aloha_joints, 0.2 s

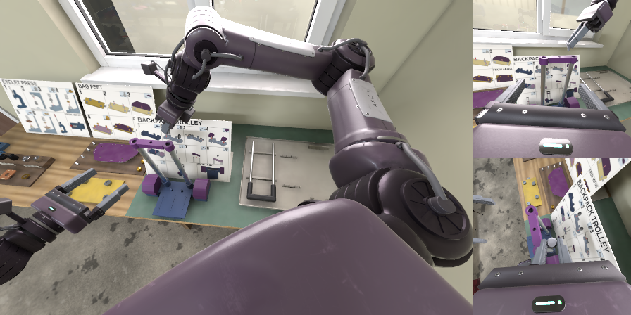R joints 98 41 -81 107 -69 -1 -66, 537 -34 371, 36 43 -83, 71 -71 -6, 20. L joints 37 95 -65 130 7 16 -110, 465 169 327, 58 -78 -22, -80 -60 0, 110. Torso joints 759. Base. Head -30 54. Camera 118 -36 710, 50 -29 -81, -50 -87 0
[0.639, 1.650, -1.140, 2.269, 0.119, 0.274, -1.918, 1.00, 1.712, 0.716, -1.414, 1.871, -1.205, -0.010, -1.145, 0.18, 0.759, 0.000, 0.000, 0.000, -0.525, 0.944]

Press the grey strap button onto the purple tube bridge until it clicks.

[0.639, 1.652, -1.140, 2.271, 0.119, 0.274, -1.917, 1.00, 1.768, 0.581, -1.437, 1.779, -1.178, 0.048, -1.261, 0.00, 0.759, 0.000, 0.000, 0.000, -0.523, 0.944]
